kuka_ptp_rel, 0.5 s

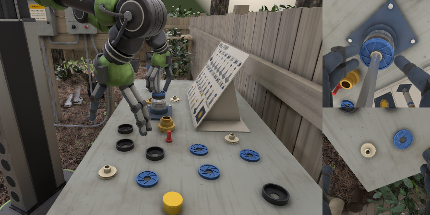R joints 0 39 37 0 -116 0, 600 -221 145, 0 0 -100, 100 0 0, 126, tips 0 -75 146, 12 74 147, -12 74 147. L joints -13 9 78 -33 -83 -96, 525 165 107, -5 -11 -99, 37 92 -12, 51, tips 0 35 145, 12 -32 146, -12 -33 146. Torso joints 816. Base. Camera 887 -604 365, -39 84 -37, 91 42 1

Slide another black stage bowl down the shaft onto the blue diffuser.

R: PTP_REL {A1 0.00, A2 0.11, A3 -0.23, A4 0.00, A5 0.11, A6 0.00}
L: PTP_REL {A1 -7.16, A2 2.25, A3 0.87, A4 -2.18, A5 -4.82, A6 2.19}
L: GRIP(76.1)
L: SET_thumb({thumb_x 0.0, thumb_y 9.8, thumb_z 0.0})
L: SET_index({index_x 0.0, index_y -11.7, index_z 0.0})
L: SET_middle({middle_x 0.0, middle_y -11.7, middle_z 0.0})
